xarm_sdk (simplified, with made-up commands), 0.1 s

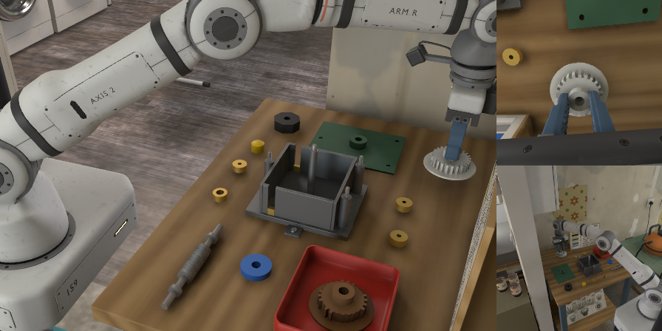R 715 289 935, 0 0 -100, 7 100 0, 25. Base. Camera 641 -534 1412, -27 78 -56, 95 33 0
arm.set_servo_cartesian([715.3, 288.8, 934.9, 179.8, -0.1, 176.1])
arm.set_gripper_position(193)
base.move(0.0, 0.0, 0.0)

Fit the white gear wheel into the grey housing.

arm.set_servo_cartesian([680.3, 268.3, 972.6, 179.8, -0.2, 176.1])
arm.set_gripper_position(0)
base.move(0.1, 0.0, 0.0)
